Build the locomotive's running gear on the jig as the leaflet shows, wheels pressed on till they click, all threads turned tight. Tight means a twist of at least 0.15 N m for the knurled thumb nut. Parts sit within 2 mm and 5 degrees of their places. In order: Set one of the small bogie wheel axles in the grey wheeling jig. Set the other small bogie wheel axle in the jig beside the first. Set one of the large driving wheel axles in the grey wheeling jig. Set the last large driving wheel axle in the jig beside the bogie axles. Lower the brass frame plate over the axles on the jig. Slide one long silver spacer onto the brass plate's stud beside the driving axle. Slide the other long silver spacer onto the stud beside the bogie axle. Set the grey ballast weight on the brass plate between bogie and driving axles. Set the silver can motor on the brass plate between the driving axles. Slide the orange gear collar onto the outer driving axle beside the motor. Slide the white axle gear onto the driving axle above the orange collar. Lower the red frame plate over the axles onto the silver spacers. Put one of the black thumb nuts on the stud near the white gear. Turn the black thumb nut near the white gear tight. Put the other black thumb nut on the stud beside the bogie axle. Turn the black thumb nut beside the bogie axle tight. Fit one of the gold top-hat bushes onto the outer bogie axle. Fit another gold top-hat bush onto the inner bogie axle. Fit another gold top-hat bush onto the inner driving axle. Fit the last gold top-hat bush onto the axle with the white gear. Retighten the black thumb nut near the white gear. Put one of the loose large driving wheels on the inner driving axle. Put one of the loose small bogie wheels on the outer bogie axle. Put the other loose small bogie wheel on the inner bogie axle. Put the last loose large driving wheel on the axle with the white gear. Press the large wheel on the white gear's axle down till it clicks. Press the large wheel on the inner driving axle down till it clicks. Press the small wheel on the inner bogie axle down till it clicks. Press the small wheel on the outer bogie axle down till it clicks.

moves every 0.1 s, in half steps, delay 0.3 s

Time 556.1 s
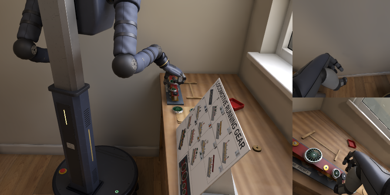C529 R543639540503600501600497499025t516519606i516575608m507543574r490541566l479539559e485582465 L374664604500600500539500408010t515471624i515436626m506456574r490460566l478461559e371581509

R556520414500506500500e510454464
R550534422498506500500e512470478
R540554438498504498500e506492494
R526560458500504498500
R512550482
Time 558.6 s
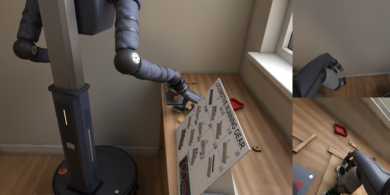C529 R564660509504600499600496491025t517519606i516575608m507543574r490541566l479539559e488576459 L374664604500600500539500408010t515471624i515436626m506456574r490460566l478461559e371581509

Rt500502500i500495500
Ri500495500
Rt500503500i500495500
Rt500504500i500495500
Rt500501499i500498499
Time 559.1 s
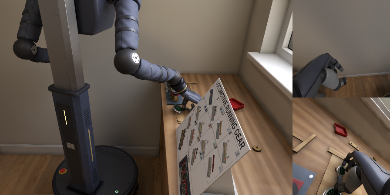C529 R564660509504600499600496491017t517523606i517567608m507543574r490541566l479539559e488576459 L374664604500600500539500408010t515471624i515436626m506456574r490460566l478461559e371581509

Rt501503499i501496498m500500498r500500498l500500499
Rt500505498i501494497m500500497r500500497l500500497
Ri501493497m500500497r500500497l501500497
Rt500505498m500500497r500500497
Rm500500497r500500497l501501498
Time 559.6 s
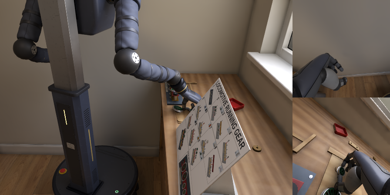C529 R564660509504600499599496491015t517524607i517566608m507543573r490541565l479539559e488576459 L374664604500600500539500408010t515471624i515436626m506456574r490460566l478461559e371581509

Rm500500497l500500498
Rm500500497r500500497l500500498
Rm500500497l500500498
R500498500
R500492500m500500497r500501498l500501498e506492494
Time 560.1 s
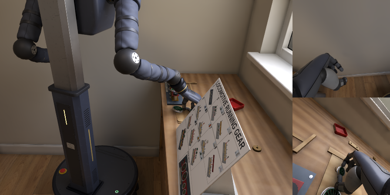C529 R564660509504600499599496491015t517525607i517566608m507543568r490540560l479539555e488576459 L374664604500600500539500408010t515471624i515436626m506456574r490460566l478461559e371581509

R500482500
R500472500
R498456504m500502499r500501499l500501499
R492434516498498500500
R484430536496496500500e512482486
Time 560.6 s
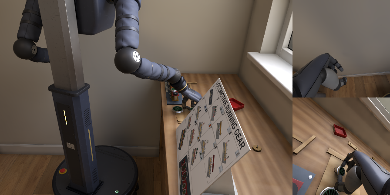C529 R564657509504600499599496491015t517525607i517566608m507543564r490541557l478540552e488574458 L374664604500600500539500408010t515471624i515436626m506456574r490460566l478461559e371581509

R470448560494496502500r499501499
R460470580494496502500
R458484590496496500500
R456492590496496500500
R456496588494496502500e508552556
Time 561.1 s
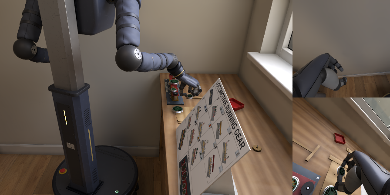C529 R559643519504600496600496493016t517525607i517566608m507545563r490542556l478541551e490571456 L374664604500600500539500408010t515471624i515436626m506456574r490460566l478461559e371581509

R456498588494496502500e510550560
R460498584496496502500e506548562
R466500570496496502500
R474498550
R484498530
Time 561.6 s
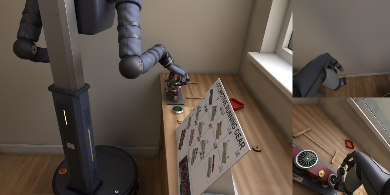C529 R547641543503600492600496497016t517525607i517566608m507545563r489543556l478541551e491585470 L374664604500600500539500408010t515471624i515436626m506456574r490460566l478461559e371581509

hold
hold
hold
hold
R500506500498500500500
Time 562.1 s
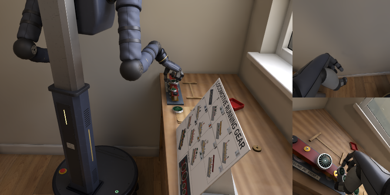C529 R542640552503599490600497499016t517525607i517566608m507545563r489543556l478541551e490592480 L374664604500600500539500408010t515471624i515436626m506456574r490460566l478461559e371581509

R500510498494500502500
R500518500490500504500
R502522502490500504500
R500520500
R500514500
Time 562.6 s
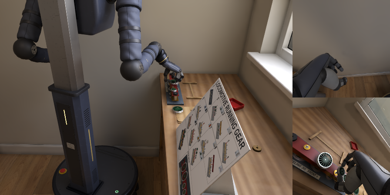C529 R542642552502599487600498499016t517525607i517566608m507545563r489543556l478541551e491592481 L374664604500600500539500408010t515471624i515436626m506456574r490460566l478461559e371581509

hold
R500502500
hold
R500500500
hold
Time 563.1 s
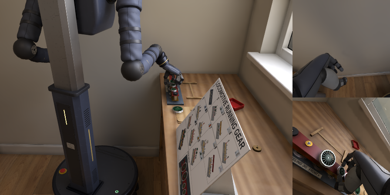C529 R542646552500599484600499499016t517525607i517566608m507545563r489543556l478541551e491594483 L374664604500600500539500408010t515471624i515436626m506456574r490460566l478461559e371581509

hold
R500500500500498502500
R500502500
R502504500
R500506500
R500506500
R500506500
R500504500
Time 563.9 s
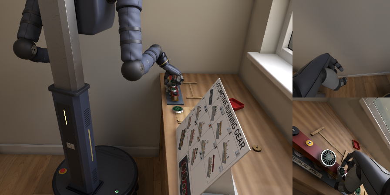C529 R543647552500599484600500500016t517525607i517566608m507545563r489543556l478541551e491593483 L374664604500600500539500408010t515471624i515436626m506456574r490460566l478461559e371581509

R500502500
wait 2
Rt500503498i500497499
Rt501500500i500499500
Rt500498500i500501500
Rt500496500i500503500
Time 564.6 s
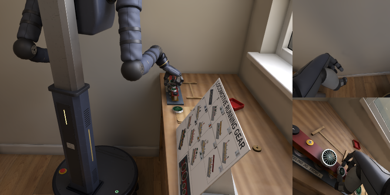C529 R543648552500599484600500500016t517525607i517566608m507545563r489543556l478541551e491594483 L374664604500600500539500408010t515471624i515436626m506456574r490460566l478461559e371581509

Rt499495500i499505500
Rt499495500i499508500m500499503r500499502l500499501
R500500500t499498499i499505499m500498507r500499504l500499503
Rm500498507r501497505l501497504
Rm500500506r500499506l501499505
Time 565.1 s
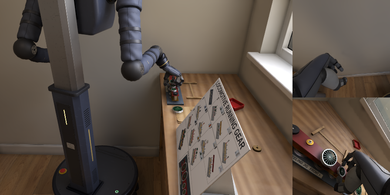C529 R543648552500599484600500500021t517521607i517569608m507545563r489543556l478541551e491594483 L374664604500600500539500408010t515471624i515436626m506456574r490460566l478461559e371581509

Rm500500505
Rt501500500r500501503l500501503
Rr500500502l500500502
Rr500500502
Rl501500501
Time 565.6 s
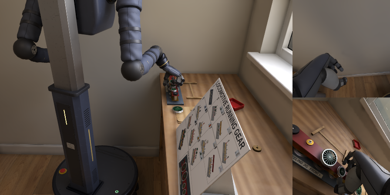C529 R543648552500599484600500500025t516519606i516574607m507543572r490540563l478539557e491594483 L374664604500600500539500408010t515471624i515436626m506456574r490460566l478461559e371581509

Rl501500501
R500494500
R500484500
R500470500e508498498
R500454500e512498498
R500454500e508500500
R500468500e504500502
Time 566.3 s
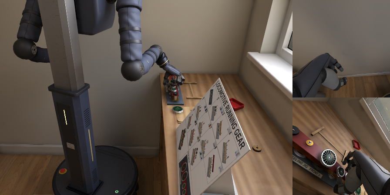C529 R543646552500599484600500500025t517519606i516574607m507543574r490541566l479539559e491593483 L374664604500600500539500408010t515471624i515436626m506456574r490460566l478461559e371581509

R500484500e504500502
hold
hold
hold
Rt500500501i500501502
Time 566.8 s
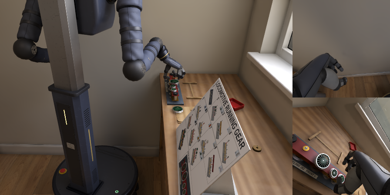C529 R543637552500599484600500500025t517519606i516574607m507543574r490541566l479539559e493593482 L374664604500600500539500408010t515471624i515436626m506456574r490460566l478461559e371581509

Rt501496508i499507510
Rt501486515i498519516
Rt501476515i499524513
Rt498475508i500517506
Ri501510499
Rt498493499
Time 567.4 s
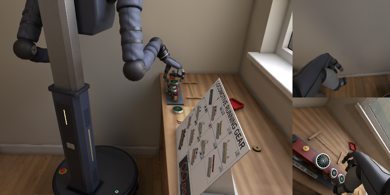C529 R543637552500599484600500500043t518509619i514590622m507543574r490541566l479539559e493593482 L374664604500600500539500408010t515471624i515436626m506456574r490460566l478461559e371581509

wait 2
R498500498t500501500i499500500
R500500486500502500500t500509501i500492500
R502500470502506500500t500514501i500489500
R502500446506510498500t500514501i501490500
R502500426508512498500t500507501i500498501
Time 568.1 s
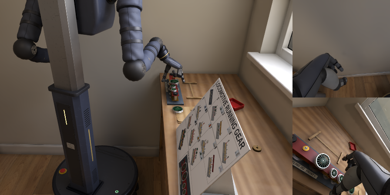C529 R543637552500599484600500500069t515488623i515601625m507543574r490541566l479539559e493593482 L374664604500600500539500408010t515471624i515436626m506456574r490460566l478461559e371581509

R502502410508514498500t500503500i500498500e466446426
R504504404510514498500t500503500i500497500
R504508404510514498500t500507500i500492500m500500498r500500498l500500498
R504514406510516498500t500501500i500500499m500501500r500499500l500500501e470432438
R502526416508516498500t500502500i500499500l500500501e492436446
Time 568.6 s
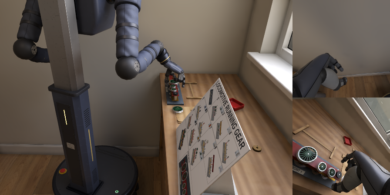C529 R543637536499599489600500490048t515504625i515590626m507543574r490541566l479539559e486585469 L374664604500600500539500408010t515471624i515436626m506456574r490460566l478461559e371581509

R502536432508512500500t500497500i500504500r500500501
R502538460506510500500
R500530486
R500518500500502498500
R500506502
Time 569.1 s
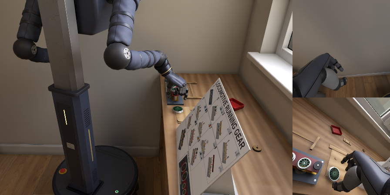C529 R544643513500600498597500477043t515507625i515586626m507544574r490540566l478539560e479568454 L374664604500600500539500408010t515471624i515436626m506456574r490460566l478461559e371581509

hold
hold
R502506500
R504516502
R506530502
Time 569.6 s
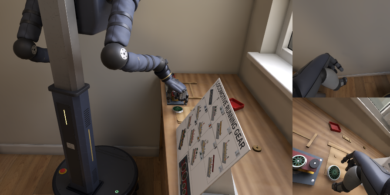C529 R544647511500600499597499474046t515505625i515588626m507544574r490540566l478539560e477569455 L374664604500600500539500408010t515471624i515436626m506456574r490460566l478461559e371581509

R504538500502500500500e510514510
R502532500e516508504
R502522500e516504500
Re510502502
R500502500
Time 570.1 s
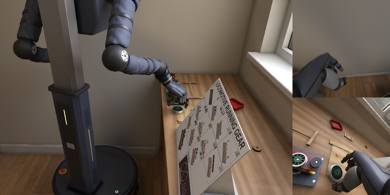C529 R545653511500600500597500474046t515505625i515588626m507544574r490540566l478539560e478572457 L374664604500600500539500408010t515471624i515436626m506456574r490460566l478461559e371581509

hold
hold
Rt500502500i500498500
Rt500503500
Ri500497500
Rt500503500i500497500
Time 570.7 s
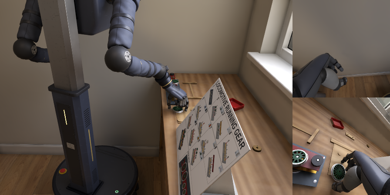C529 R545656511500600500597500474044t515506625i515587626m507544574r490540566l478539560e480572457 L374664604500600500539500408010t515471624i515436626m506456574r490460566l478461559e371581509

Ri500497500
Rt500502500i500497500
Rt500502500i500497500
Rt500502500i500497500
Rt500503500i500496500
Rt500503500i500495500
Rt500503500i500495500
Rt500499500i500499500
Rt500503499i500496499l500500499
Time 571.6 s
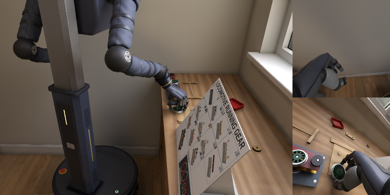C529 R545656511500600500597500474035t515512625i515579626m507544574r490540566l478539560e480572457 L374664604500600500539500408010t515471624i515436626m506456574r490460566l478461559e371581509

Rt500508499i500491499m500499498r500500497l500500497
Rt501512499i501488498m500500497l501500497
Rm500500497r500500497
Rt501514499i502488498m500500497r500500497l501501498
Ri501488498m500500497l501501498
Rm500500497r500500497l500500498
R500498500t500513498m500500497r500500497l500500498
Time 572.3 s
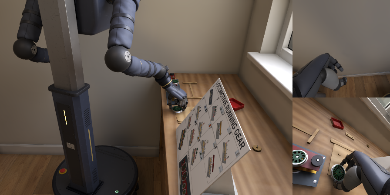C529 R545656511500600500597500474031t515513624i515575625m507544571r490540563l479539557e480572457 L374664604500600500539500408010t515471624i515436626m506456574r490460566l478461559e371581509

R500482500
R500460500m500500497r500501497l500501498
R500430500e506470478
R500410506e512464474
R500422538500494502500m500501498r500501499l500501499e526488490
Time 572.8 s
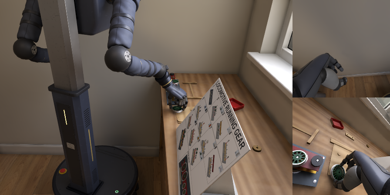C529 R545654511500600500597500474031t515514624i515575625m507544566r490540559l479540554e480572456 L374664604500600500539500408010t515471624i515436626m506456574r490460566l478461559e371581509

R500448572500486502500e540522514
R502474596500482500500e548548536
R502492608500482500500r499501499l500500499e552564554
R502498610500482500500e552566566
R502500610500482500500e550562572
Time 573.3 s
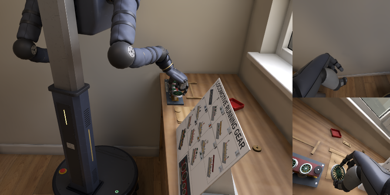C529 R545636519500600500598500479031t515514624i515575625m507545563r490542557l478542552e485568454 L374664604500600500539500408010t515471624i515436626m506456574r490460566l478461559e371581509

R502500610500482500500e546558578
R502500610500482500500e544552582
R502500610500482500500e540546584
R500500608500482502500e536540586
R500500604500482502500e532534586
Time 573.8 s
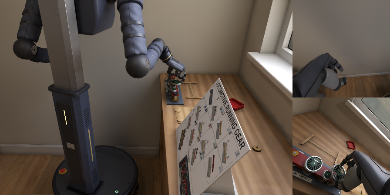C529 R546635549500600500600500496031t515514624i515575625m507545563r490542556l478542551e499585471 L374664604500600500539500408010t515471624i515436626m506456574r490460566l478461559e371581509

R502500598502484500500e526526582
R500500576502488500500e518516564
R500500552502492500500
R500500524
R500498506
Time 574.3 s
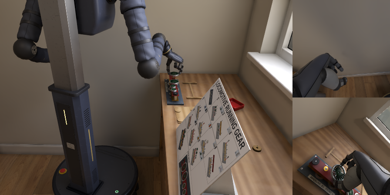C529 R546635578500600499599500512031t515514624i515575625m507545563r490542556l478542551e508596495 L374664604500600500539500408010t515471624i515436626m506456574r490460566l478461559e371581509

R500498498500500500500
hold
R500502500
R498508500
R498514498
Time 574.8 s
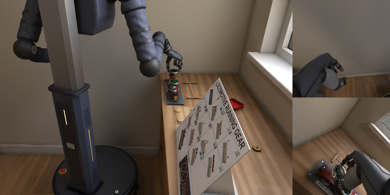C529 R546635585500600500599500516031t515514624i515575625m507545563r490542556l478542551e509597501 L374664604500600500539500408010t515471624i515436626m506456574r490460566l478461559e371581509

R498522498502500498500
R498528500
R500526500502500498500
R500518500
R500510500
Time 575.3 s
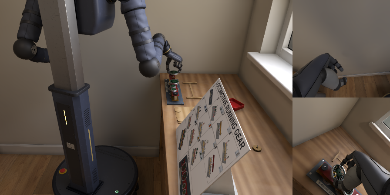C529 R546638584500600500599500516031t515514624i515575625m507545563r490542556l478542551e508597500 L374664604500600500539500408010t515471624i515436626m506456574r490460566l478461559e371581509

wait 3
R500500500
R500502500
R500506500
R500506500
R500506500
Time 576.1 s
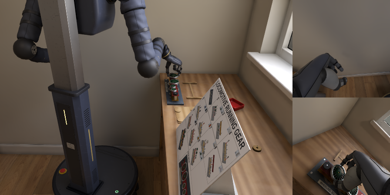C529 R546642585501600501599499516031t515514624i515575625m507545563r490542556l478542551e507597500 L374664604500600500539500408010t515471624i515436626m506456574r490460566l478461559e371581509

R500506500
R500504500
hold
hold
Rt501506499i501494499
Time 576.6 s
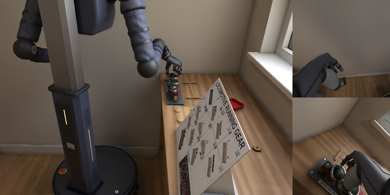C529 R546644585501600501599499516032t515513624i515575625m507545563r490542556l478542551e507597500 L374664604500600500539500408010t515471624i515436626m506456574r490460566l478461559e371581509

Rt500499500i500499500
Rt500499500i500501500
Rt500498500i500503500
Rt500497500i500504500
Rt500493500i500509500m500499503r500499502l500499501
Rt500495500i500507500m500499507r500498506l501497503
Rt500499500m500498507r500499505l501498505
Rm500500506
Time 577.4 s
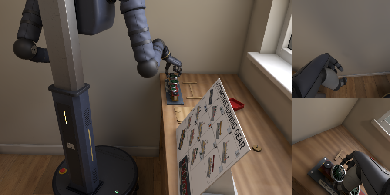C529 R546644585501600501599499516038t515510624i515580625m507545563r490542556l478542551e507597500 L374664604500600500539500408010t515471624i515436626m506456574r490460566l478461559e371581509

Rm500500505r500500502
Rr500500502l500501503
Rr500500502
Rr500500502l500500502
Rr500500502
